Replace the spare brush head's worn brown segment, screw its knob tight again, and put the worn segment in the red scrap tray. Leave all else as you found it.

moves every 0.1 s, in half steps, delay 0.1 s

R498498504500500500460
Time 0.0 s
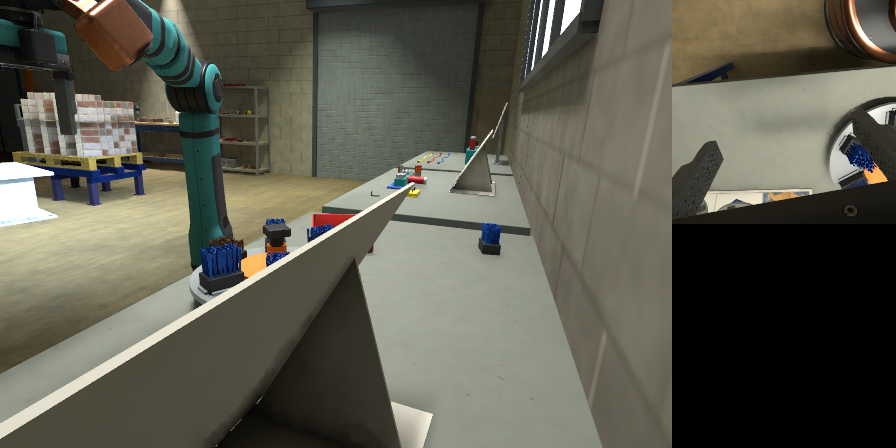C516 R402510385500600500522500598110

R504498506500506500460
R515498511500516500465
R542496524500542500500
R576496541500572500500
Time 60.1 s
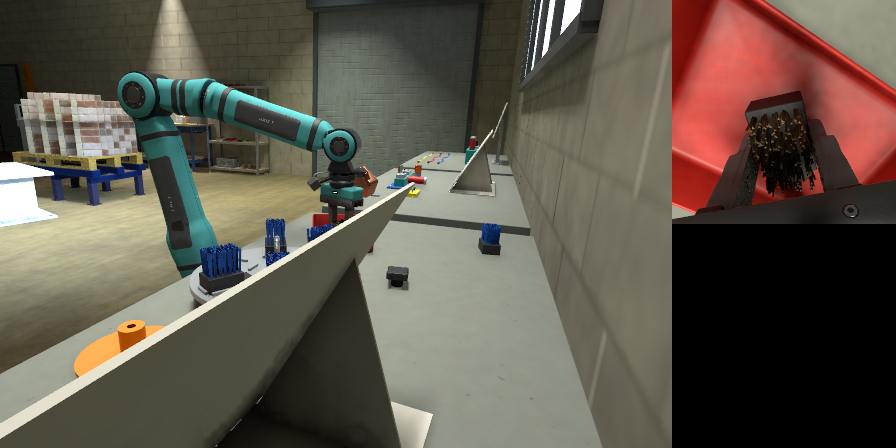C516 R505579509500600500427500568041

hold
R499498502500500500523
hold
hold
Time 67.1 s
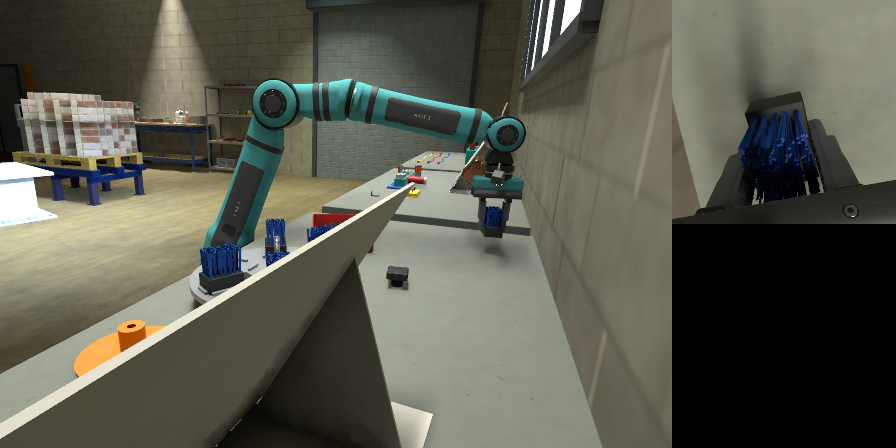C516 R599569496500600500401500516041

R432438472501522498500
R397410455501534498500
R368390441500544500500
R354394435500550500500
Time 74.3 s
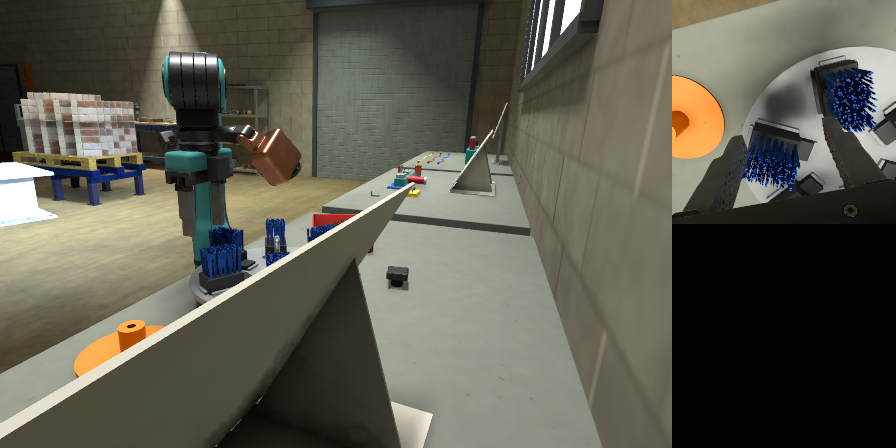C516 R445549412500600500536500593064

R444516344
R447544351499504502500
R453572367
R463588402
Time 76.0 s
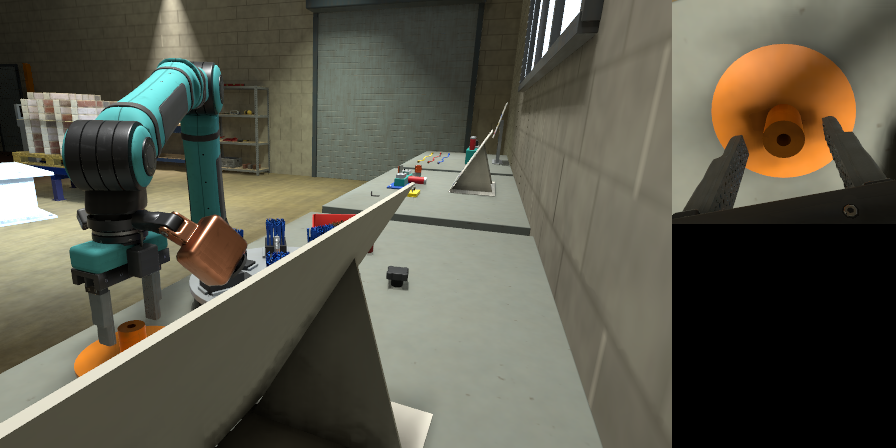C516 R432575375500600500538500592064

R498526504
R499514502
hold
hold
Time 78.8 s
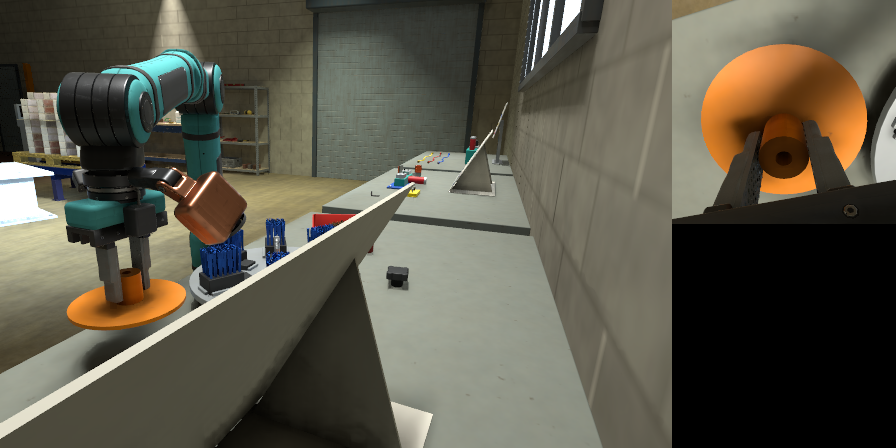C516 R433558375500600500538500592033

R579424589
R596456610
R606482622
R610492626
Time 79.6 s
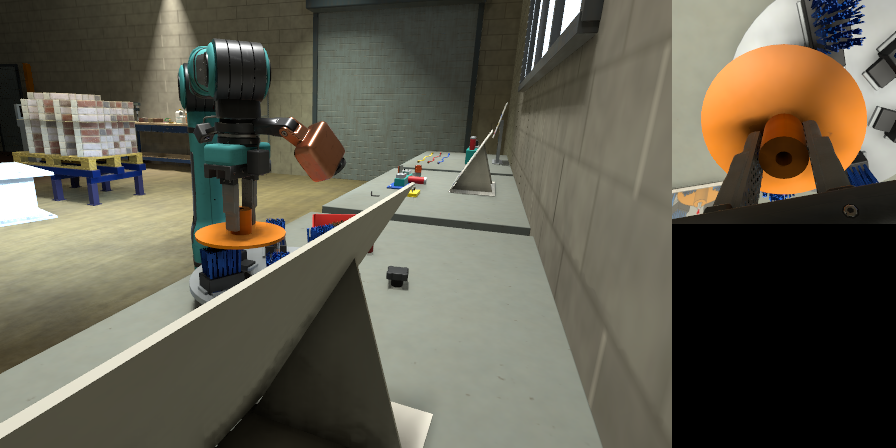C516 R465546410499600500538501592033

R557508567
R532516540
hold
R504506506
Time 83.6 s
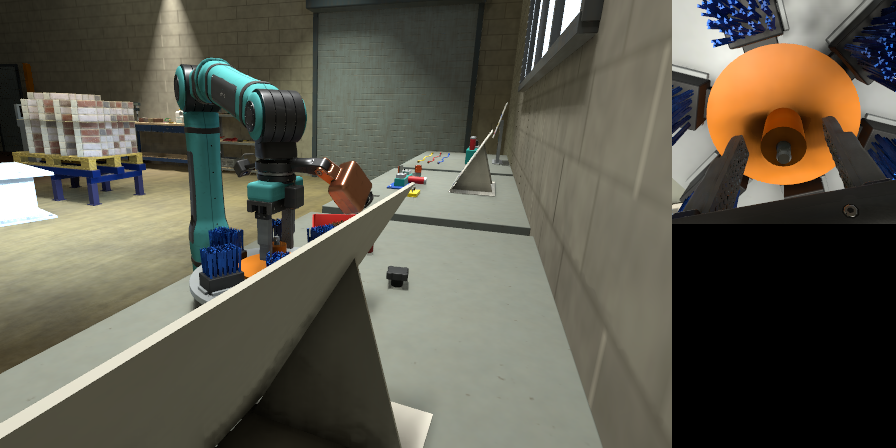C516 R476560421500600500539500592063

R539436516500496500500
R578462526500492500500
R611482537500490500500
R636492545500488500500
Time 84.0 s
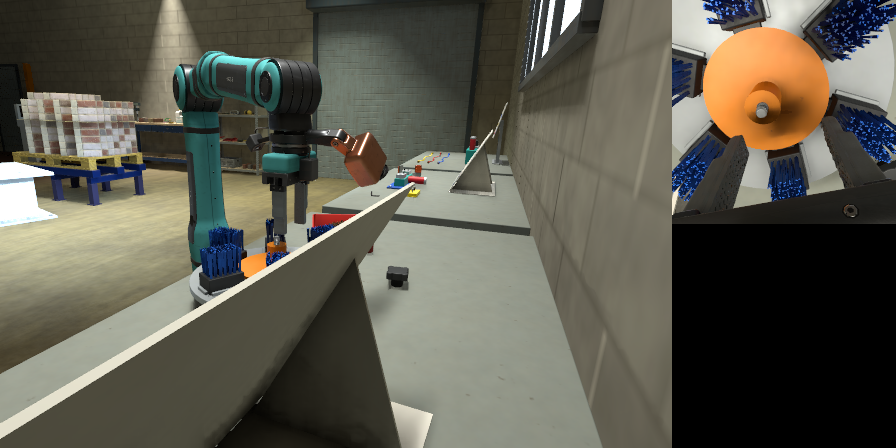C516 R484550424500600500536500593063

R647498550500488500500
R650500552501486498500
R649504554501486498500
R642518550501486498500
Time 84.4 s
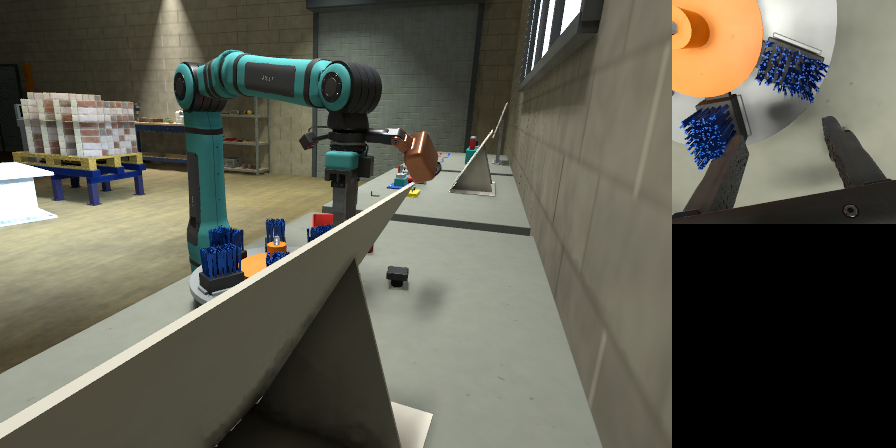C516 R509549432499600500529501596063

R631540545501488498500
R601568535
R568588524501494498500
R533592514
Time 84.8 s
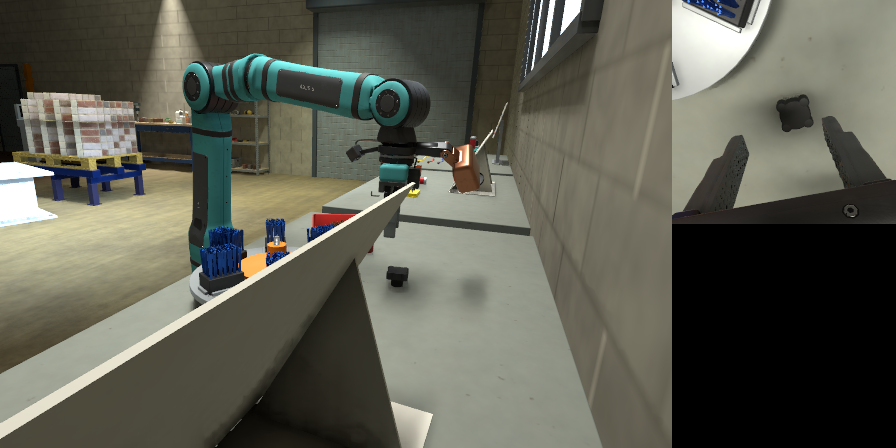C516 R528555438499600500523500597063

R514582507
R503558504
R499534502
hold
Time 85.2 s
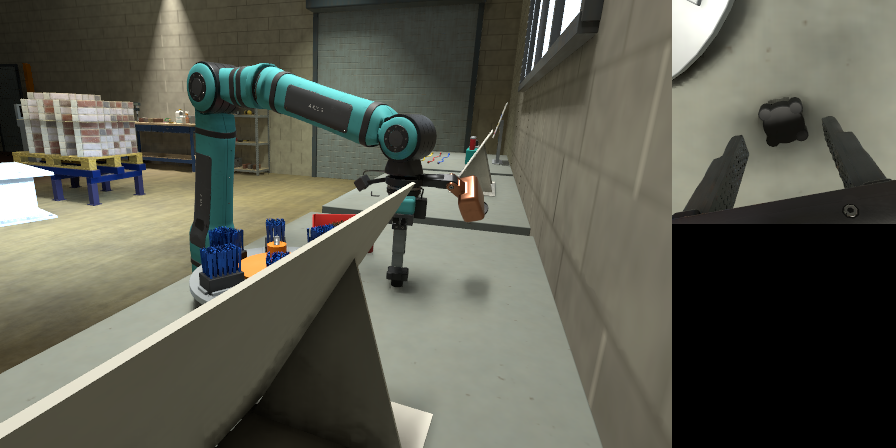C516 R533569439499600500522500598063

hold
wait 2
R499506502
R498516504
R498530504
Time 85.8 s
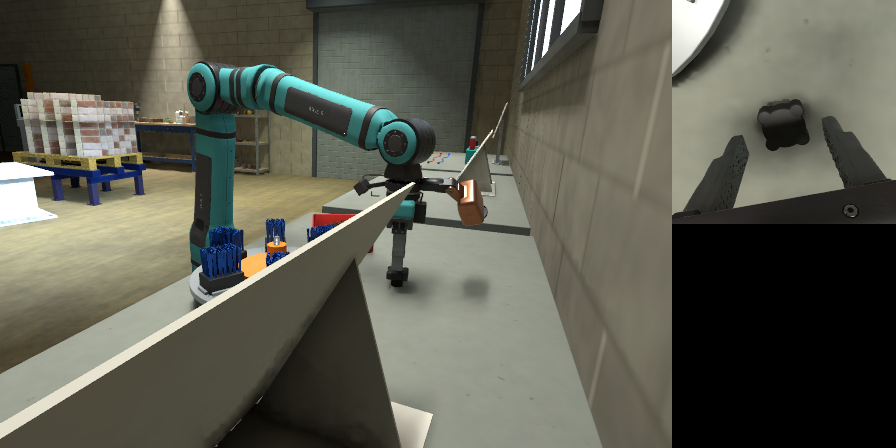C516 R533572439500600500522500598063

R497540501
R497542501
R497536501
R499524502
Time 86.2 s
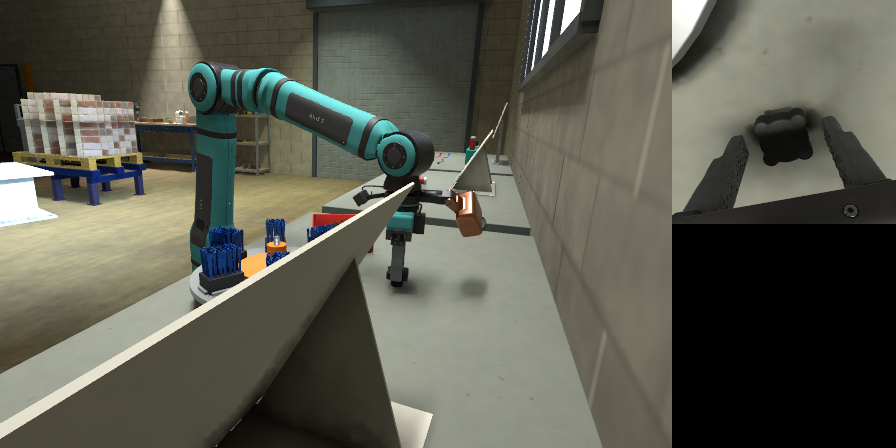C516 R533578439500600500522500598063

R499512502
hold
hold
R499498502498500499463
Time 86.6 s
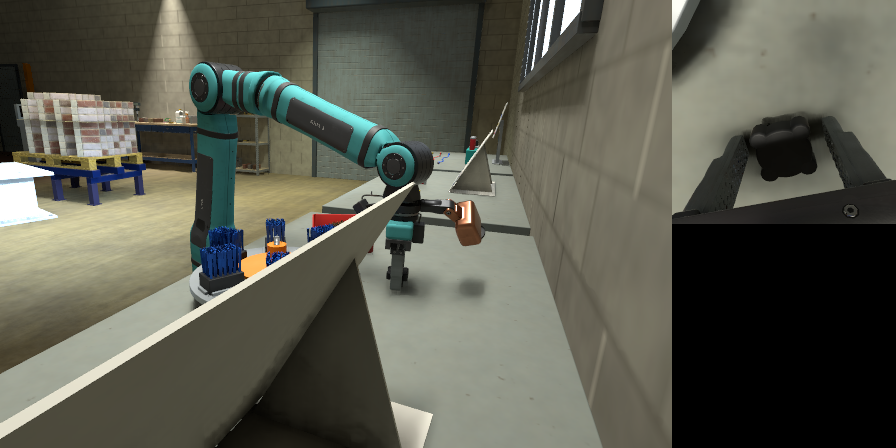C516 R533582439500600500522500598063

hold
hold
hold
hold
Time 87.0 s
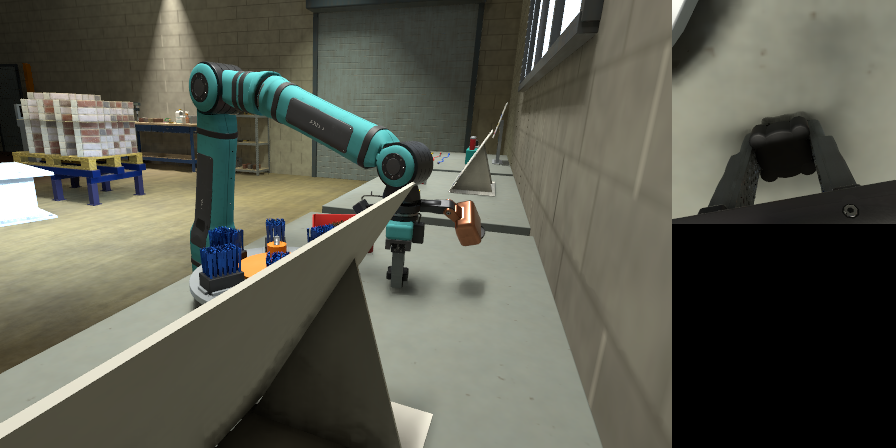C516 R533582439500600499522501598038

hold
R498486504
R498476504
R498456504
R497444501
R497442501
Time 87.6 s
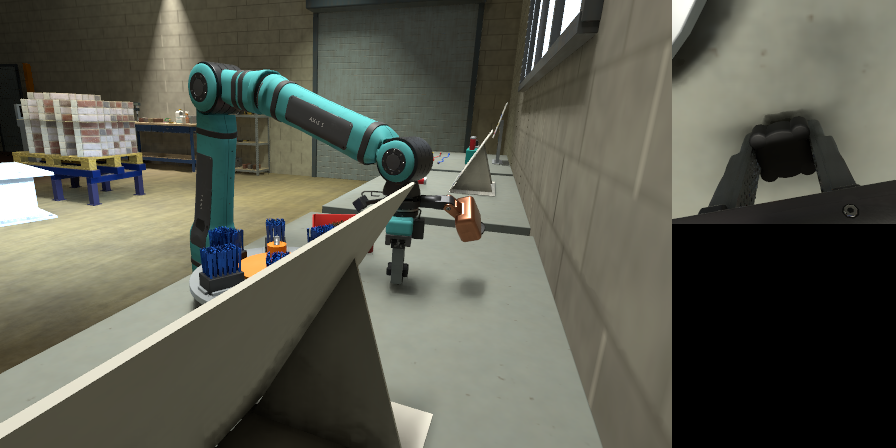C516 R533579440500600499522501598038

R497454501
R499470502
hold
hold
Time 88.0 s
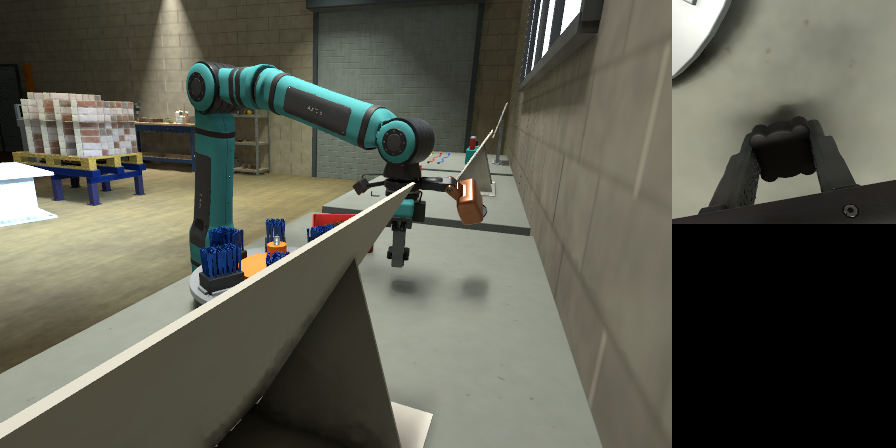C516 R532571439500600499522501598038

hold
R499488502
R497476501
R494444499500496500500
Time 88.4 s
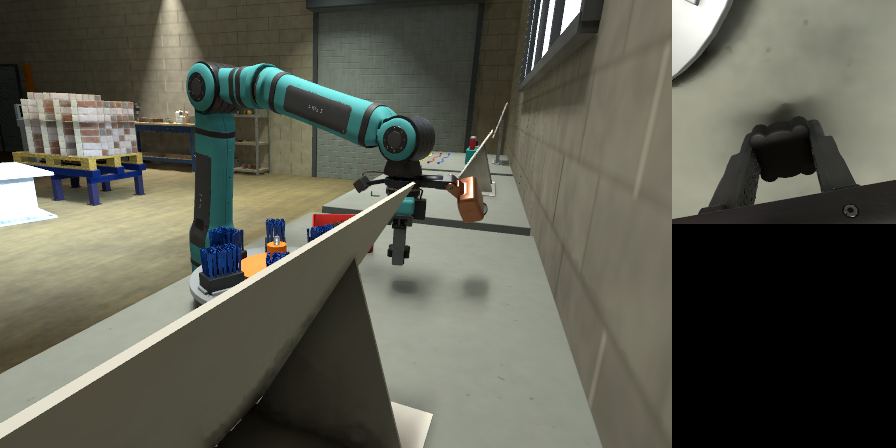C516 R533570439500600499522501598038

R484416497500488500500
R453396486500466500500
R418394476500440500500
R385420467500416500500
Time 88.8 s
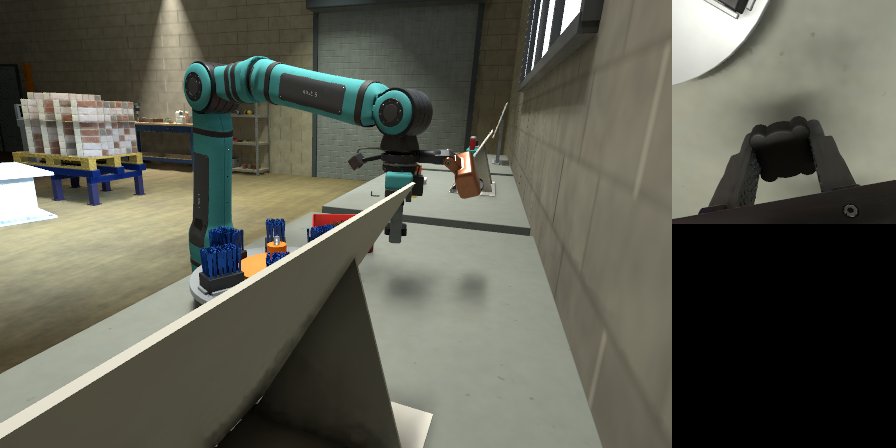C516 R528556438500600499511501599038

R366450460502400501500
R359478457501394503500
R355490455501392503500
R355496455499392502500
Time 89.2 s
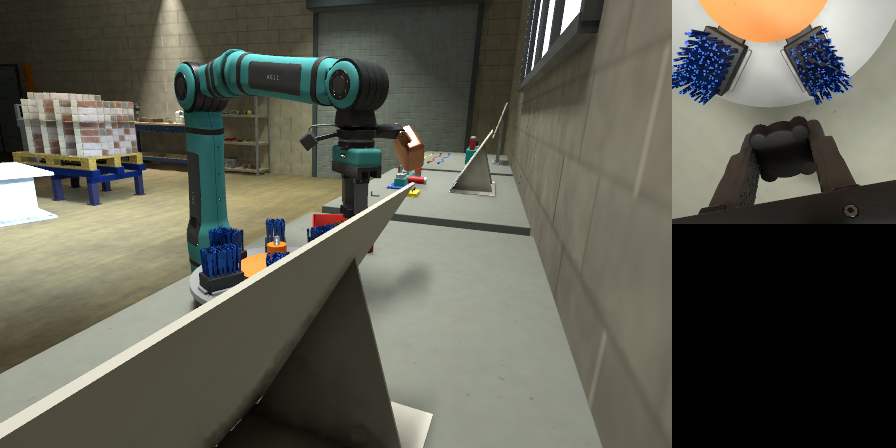C516 R507548431501600500455500589038

R354498457499392502500
R368502461499402502500
R388506466499416502500
R420512477499442502500
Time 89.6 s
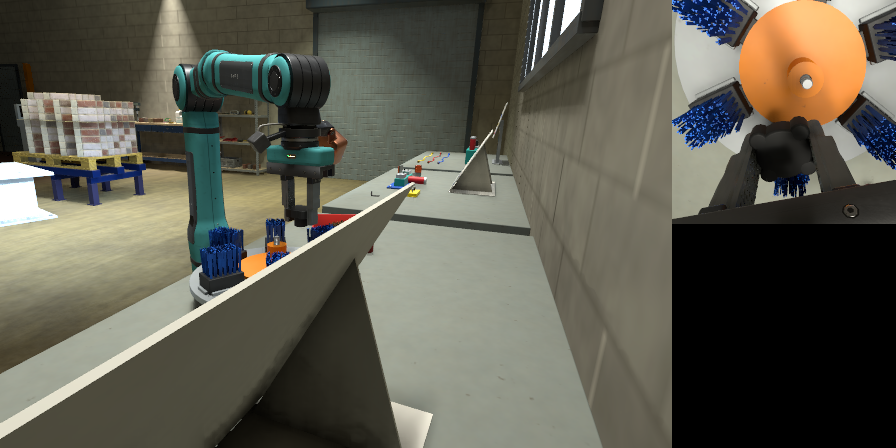C516 R483548424502600500412501547038

R453516486498466504500
R479514497
R494508499499494502500
hold
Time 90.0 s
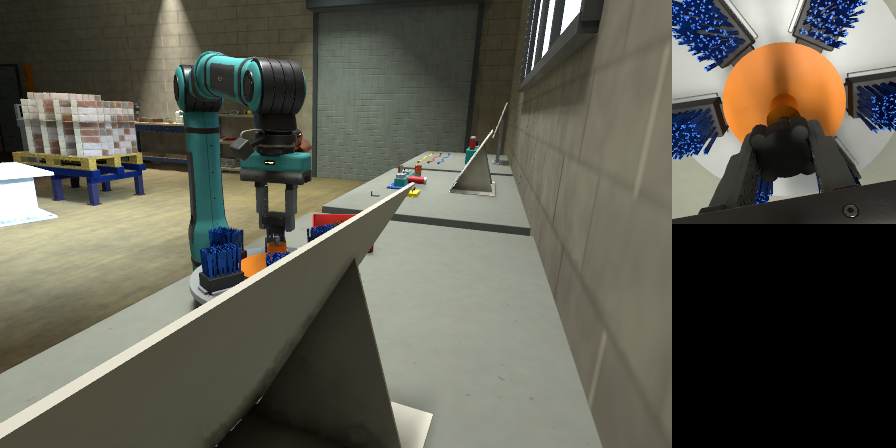C516 R476550422500600500404500528038

hold
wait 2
R498502504
R496506503
R496508503
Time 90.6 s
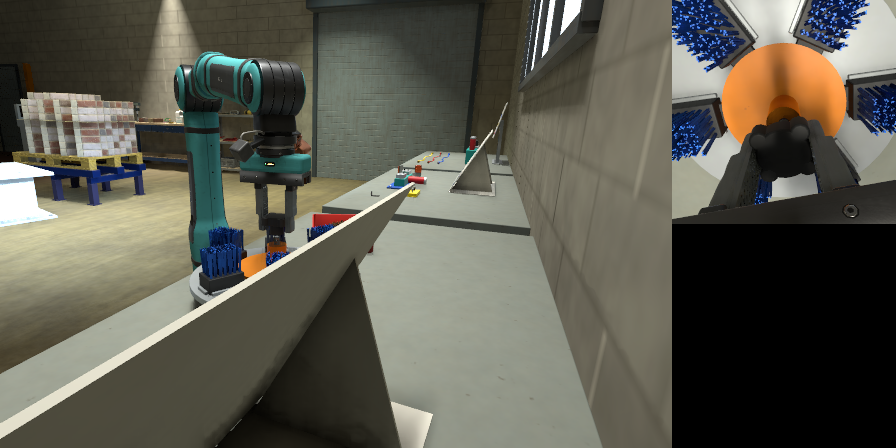C516 R475551421500600500404500527038

R497508501
R499508502
R499510502
R499510502
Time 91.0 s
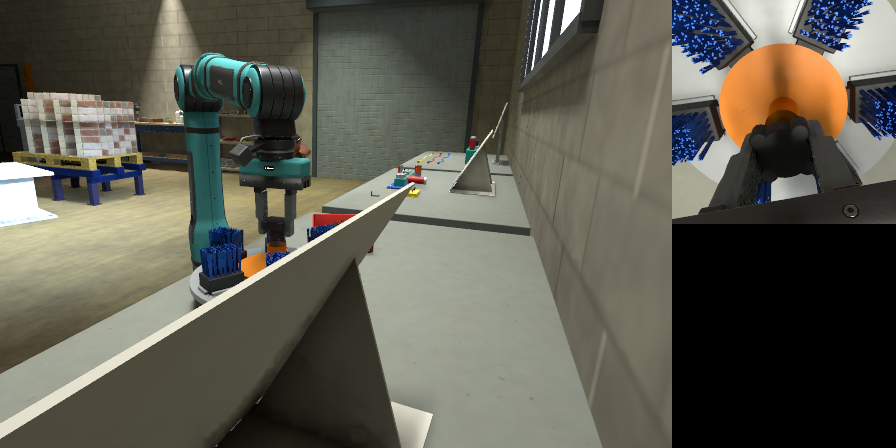C516 R475553421500600500404500527038

R499508502
hold
hold
R498500504500528500500
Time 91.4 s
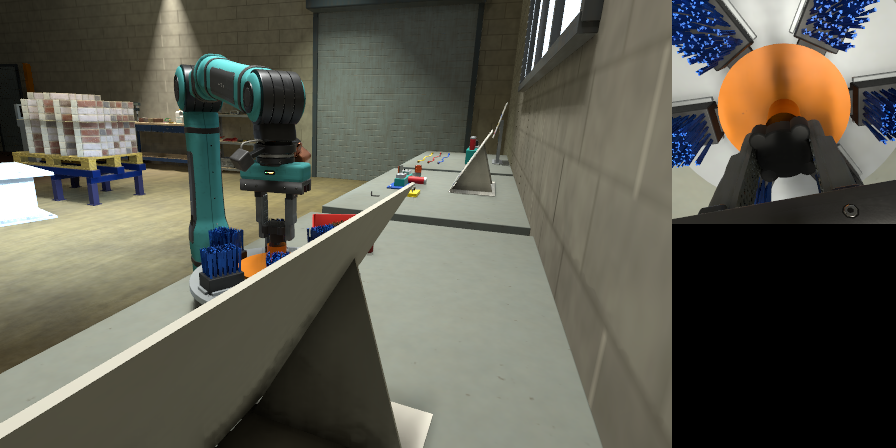C516 R475554421500600500404500527038

R498500504500560500500
R498500504500598500500
R498500504500620500500
R496500503500634500500
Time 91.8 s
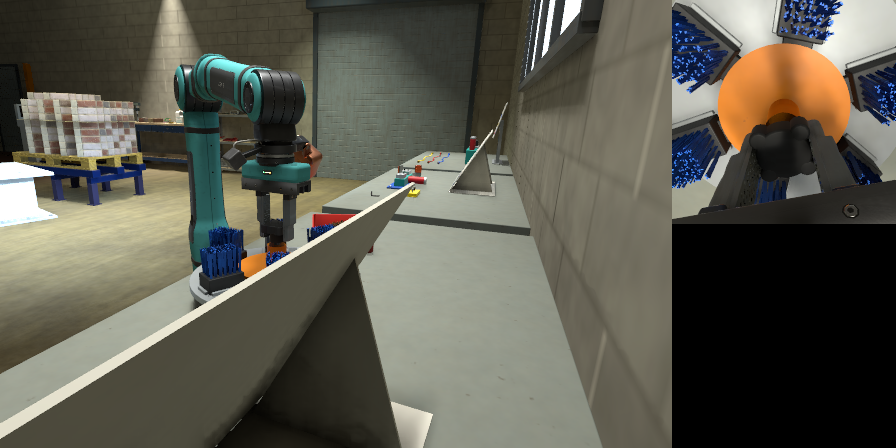C516 R475554421500600500415500552038

R496500503500640500500
R496500503500642500500
R498500504500642500500
R498500504500642500500
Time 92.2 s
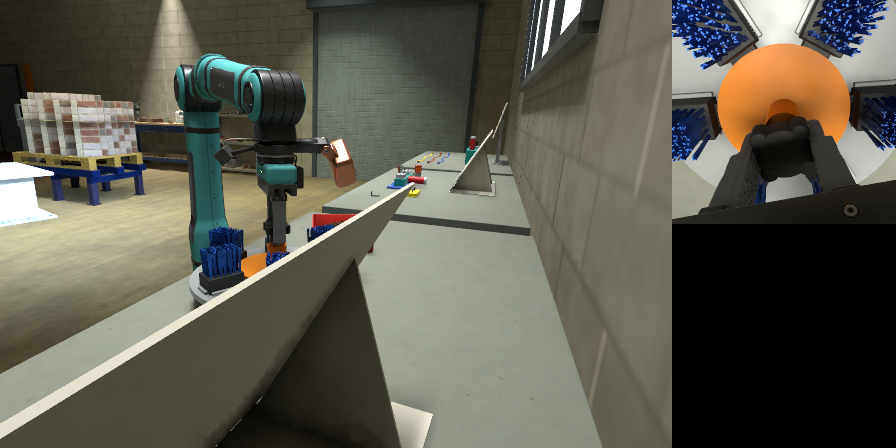C516 R475554421500600500478500598038

R499500502500642500500
R499500502500642500500
R497500501500642500500
R497500501500642500500
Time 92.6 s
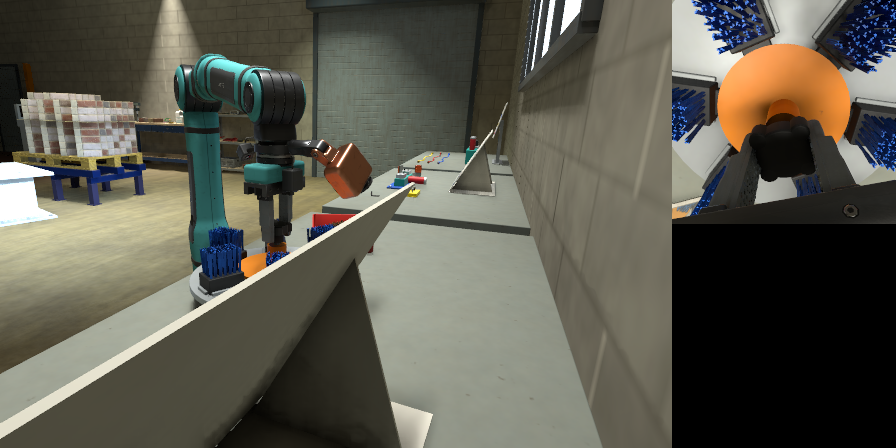C516 R475554421500600500558500582038

R497500501500642500500
R497500501500642500500
R496500503500642500500
R496500503500642500500
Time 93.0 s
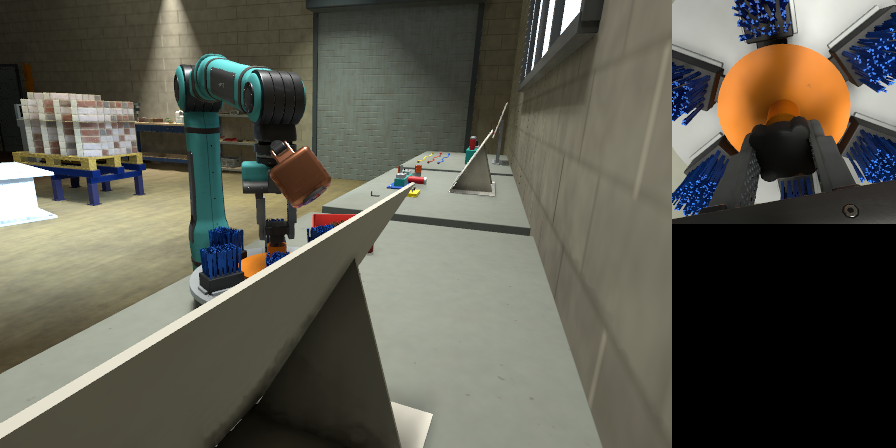C516 R475554421500600500599500512038

R496500503500642500500
R496500503500642500500
R496500503500644500500
R496500503500644500500
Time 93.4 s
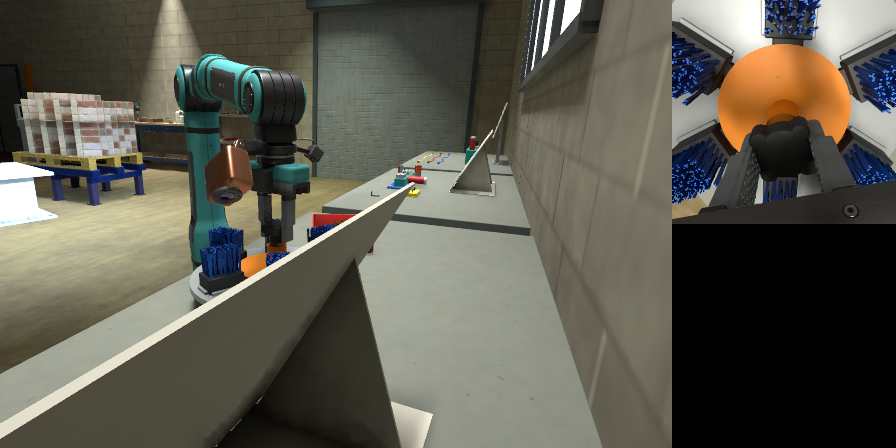C516 R476554421500600500582500443038

R496500503500640500500
R496500503500624500500
R496500503500602500500
R496500503500568500500
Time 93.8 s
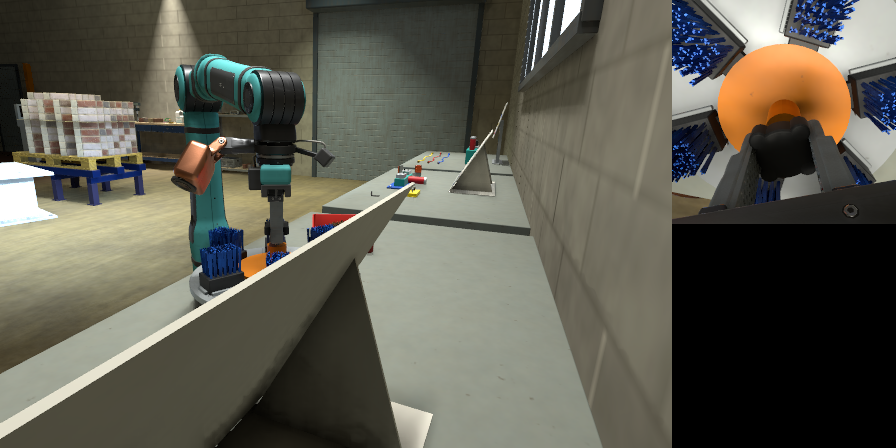C516 R476554421500600500505500400038

R496502503500540500524
hold
hold
hold
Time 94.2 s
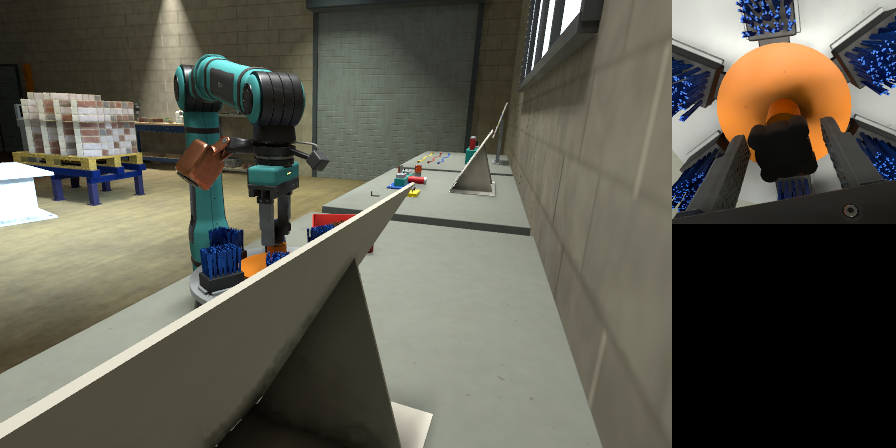C516 R475555422500600500474500404062

R499496502500496500500
R499496502500470500500
R499496502500438500500
R499498502500402500500
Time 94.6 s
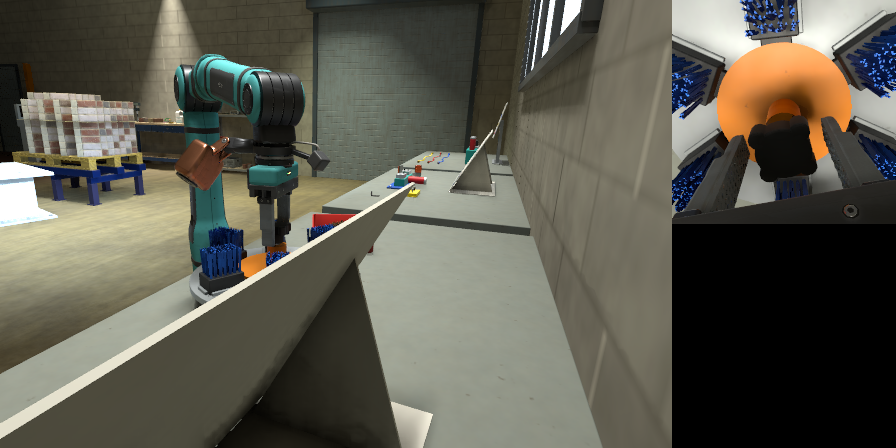C516 R475555421500600500482500402062

R499498502500378500500
R499498502500366500500
R499496502500360500500
R498496504498360499500
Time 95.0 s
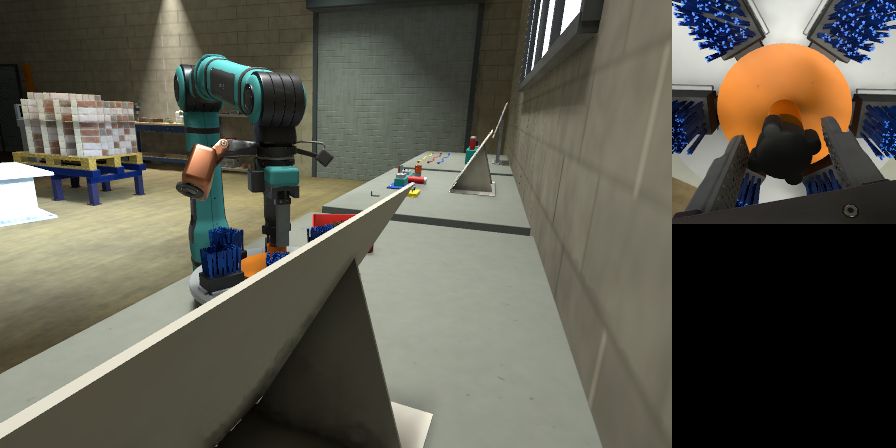C516 R475555421500600501540501408062

R498496504498358499500
R496496503498360499500
R497498501500360500500
R499498502501360498500
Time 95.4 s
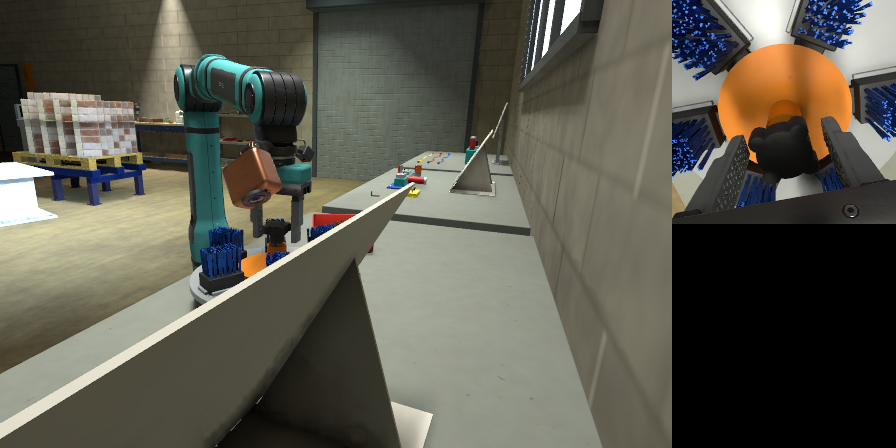C516 R475555421499600500598501478062

R499498502501360498500
R499496502501360498500
R496496503501360498500
R499498502501358498500
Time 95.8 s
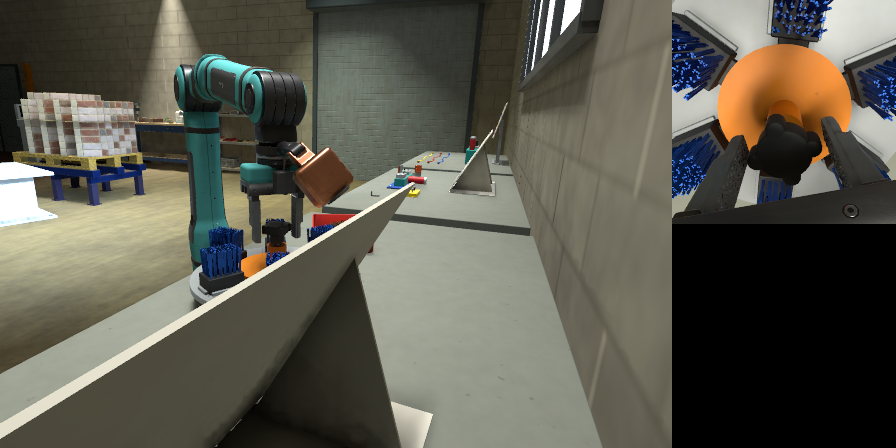C516 R475555421499600500582501558062

R499498502501358498500
R499498502501360498500
R499498502500360500500
R496496503500360500500
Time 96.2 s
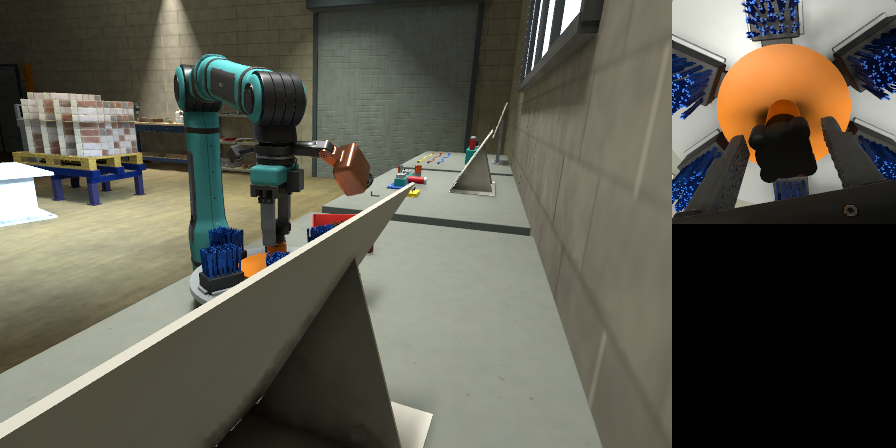C516 R475555421500600500512500599062

R499496502500360500500
R499496502501360498500
R499498502502362501500
R497498501502376501500
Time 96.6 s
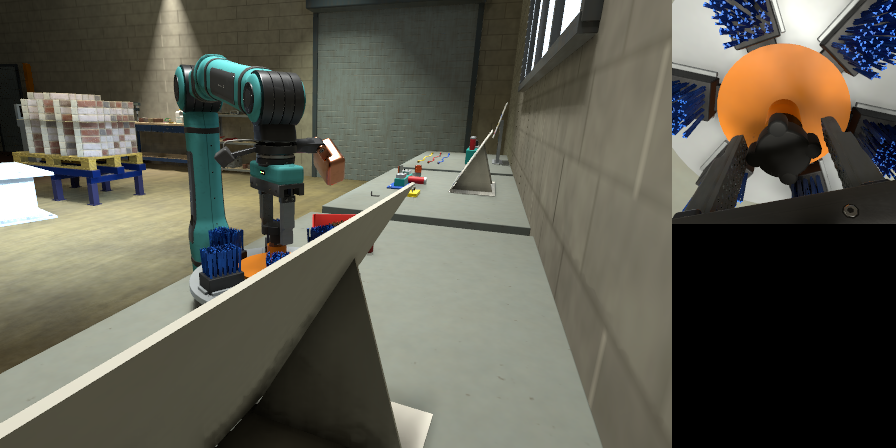C516 R475554421500600499443501582062

R497498501500396500500
R499498502500434500500
R498498504500466500500
hold
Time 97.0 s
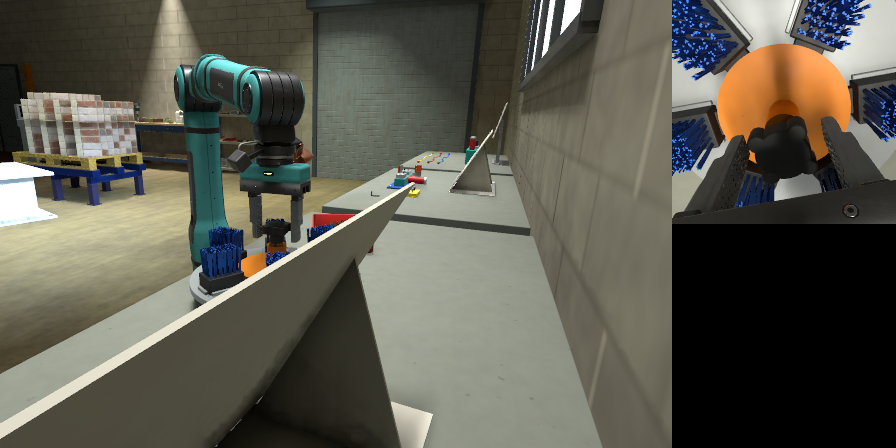C516 R475555421501600500404501529062

R499498502500498500465
hold
hold
hold
